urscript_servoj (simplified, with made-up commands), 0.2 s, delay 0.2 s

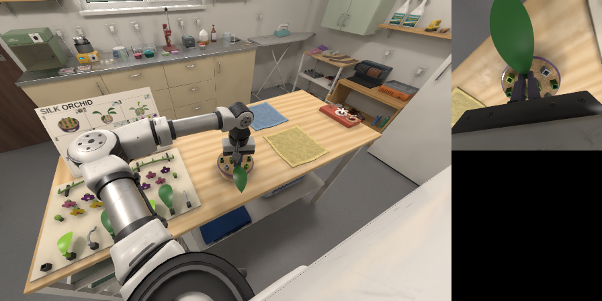R joints -21 97 90 114 84 86 109, 602 -266 97, 0 -1 -100, 38 93 -1, 7. Torso joints 663. Base. Camera 242 -36 606, 62 -31 -72, -45 -89 0
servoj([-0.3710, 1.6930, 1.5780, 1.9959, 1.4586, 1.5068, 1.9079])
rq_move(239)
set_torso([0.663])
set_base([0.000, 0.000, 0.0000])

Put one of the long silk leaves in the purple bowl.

servoj([-0.3690, 1.6830, 1.5943, 1.9956, 1.4733, 1.4968, 1.9072])
rq_move(255)
set_base([0.000, 0.000, 0.0001])
